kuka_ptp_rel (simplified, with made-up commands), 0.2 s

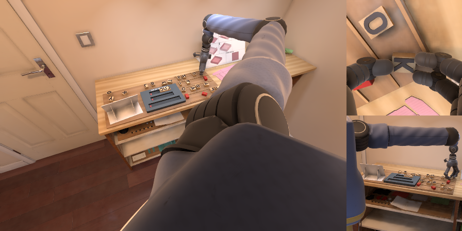R joints -53 86 42 62 -78 3 131, 415 -1059 28, 0 -1 -100, 32 -95 1, 28, tips 0 -27 158, 15 24 160, -15 24 160. Torso joints 739. Base. Head -59 51. Camera 92 -77 708, 33 -53 -78, -86 -52 0

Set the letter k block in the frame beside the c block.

PTP_REL {A1 0.85, A2 -0.50, A3 1.19, A4 0.12, A5 -1.61, A6 -1.27, A7 -0.42}
GRIP(13.3)
